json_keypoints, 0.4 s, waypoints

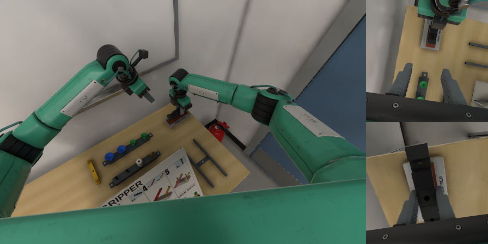R 678 -47 59, 0 0 -100, -84 -54 -1, 28. L 611 88 253, 19 -31 -93, -84 -55 1, 48. Base. Camera 129 -6 741, 57 -6 -82, -10 -99 0
{"right": {"points": [677.8, -47.1, 179.3, 698.4, -33.6, 59.5, 658.3, -59.5, 59.2]}, "left": {"points": [587.5, 125.6, 364.3, 582.5, 69.8, 252.9, 639.0, 106.9, 252.3]}, "base": [0.0, 0.0, 0.000]}

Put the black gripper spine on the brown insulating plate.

{"right": {"points": [667.0, -32.1, 171.0, 682.5, -21.8, 51.1, 652.6, -41.2, 50.9]}, "left": {"points": [587.1, 125.3, 364.6, 582.2, 69.5, 253.2, 638.6, 106.6, 252.6]}}
